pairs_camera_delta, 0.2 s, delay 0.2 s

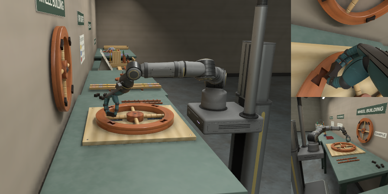R -152 66 1184, -6 99 11, -79 -11 60, 34, tips 12 14 104, 18 60 105, 4 61 106. Base. Camera 463, 1 -97 -26

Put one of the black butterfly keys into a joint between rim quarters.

position x=+1 y=+22 z=-16 rotation rx=-1.0 ry=-3.1 rz=-0.6 grip=-15 thumb thumb_x=+3 thumb_y=+27 thumb_z=-7 index index_x=-1 index_y=-17 index_z=-5 middle middle_x=+0 middle_y=-10 middle_z=-3 | base forward=+0 left=+0 turn_left=+0.0
